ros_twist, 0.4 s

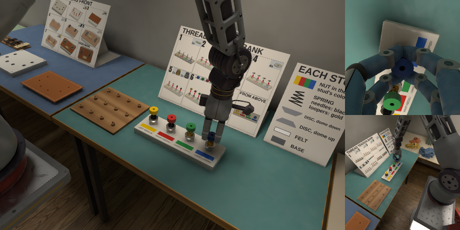R 644 -265 85, -1 0 -100, -96 -27 1, 0, tips 20 -5 146, 18 6 145, -18 7 147, -18 -5 146. Base. Camera 120 -429 575, 68 40 -62, 54 -84 6

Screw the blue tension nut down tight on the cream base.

twist: {linear: {x: 0.000, y: 0.001, z: -0.001}, angular: {x: 0.01, y: 0.00, z: -1.14}}
gripper: {position: 0.018}
thumb: {thumb_x: 0.001, thumb_y: -0.066, thumb_z: 0.021}
index: {index_x: 0.000, index_y: 0.082, index_z: 0.031}
middle: {middle_x: 0.000, middle_y: 0.083, middle_z: 0.032}
ring: {ring_x: 0.000, ring_y: -0.087, ring_z: 0.032}
cmd_vel: {linear: {x: 0.000, y: 0.000}, angular: {z: 0.000}}
